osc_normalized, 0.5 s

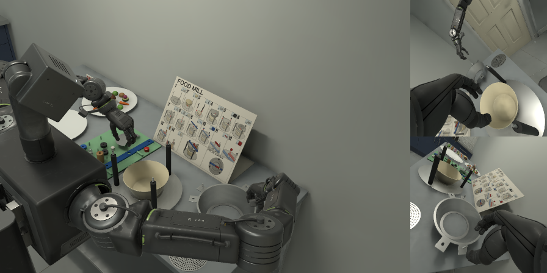R 533 -293 167, 0 4 -100, 54 84 4, 40, tips 12 13 104, 20 65 105, 5 65 105, -9 34 56, -18 33 50. L 413 188 230, 8 -4 -100, -22 97 -5, 40, tips 12 -13 104, 20 -66 106, 5 -65 105, -8 -34 56, -18 -33 50. Base. Camera -223 -688 1063, 62 50 -60, 66 -75 5

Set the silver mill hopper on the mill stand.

[0.000, 0.110, -0.292, 0.048, -0.003, 0.360, 0.00, 0.000, 0.000, 0.000, 0.000, 0.000, 0.000, 0.000, 0.000, 0.000, 0.000, 0.000, 0.000, 0.000, 0.000, 0.000, 0.471, -0.765, -0.121, -0.032, -0.214, -0.320, -0.02, 0.000, 0.000, 0.000, 0.000, 0.000, 0.000, 0.000, 0.000, 0.000, 0.000, 0.000, 0.000, 0.000, 0.000, 0.000, 0.000, 0.000, 0.000]
